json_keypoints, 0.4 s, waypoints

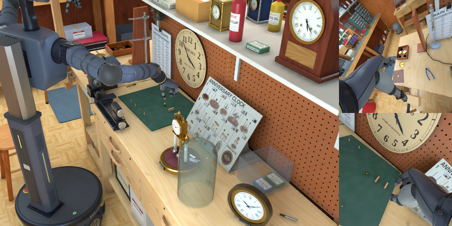R 347 -587 147, 3 4 -100, 90 -44 0, 14, tips 14 26 125, 15 67 125, 6 43 74, -10 40 66, -21 39 59. L 540 176 456, 0 0 -100, -100 0 0, 96, tips 15 12 123, 21 -106 124, 4 -106 125, -13 -107 122, -28 -104 102. Base. Camera -1114 -1381 1111, 74 40 -54, 48 -88 0
{"right": {"points": [343.5, -592.8, 267.3, 331.5, -580.0, 147.4, 361.9, -594.8, 147.5], "thumb": [14.5, 26.3, 124.6], "index": [15.3, 67.0, 125.3], "middle": [6.2, 43.3, 74.0], "ring": [-9.8, 40.0, 65.6], "little": [-21.0, 38.6, 59.4]}, "left": {"points": [539.9, 176.0, 576.1, 481.9, 176.0, 456.1, 597.9, 176.0, 456.1], "thumb": [15.1, 12.0, 123.1], "index": [21.1, -105.7, 124.2], "middle": [4.0, -106.2, 125.3], "ring": [-12.5, -106.9, 121.5], "little": [-28.1, -104.4, 102.2]}, "base": [0.0, 0.0, 0.000]}

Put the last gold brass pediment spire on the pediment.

{"right": {"points": [453.6, -509.0, 194.7, 438.0, -501.9, 74.7, 469.2, -515.1, 74.7], "thumb": [14.6, 26.2, 124.6], "index": [15.2, 67.7, 125.3], "ring": [-9.9, 39.9, 65.7], "little": [-20.7, 38.6, 59.3]}, "left": {"points": [540.1, 176.1, 576.2, 482.1, 176.1, 456.2, 598.1, 176.1, 456.2]}}
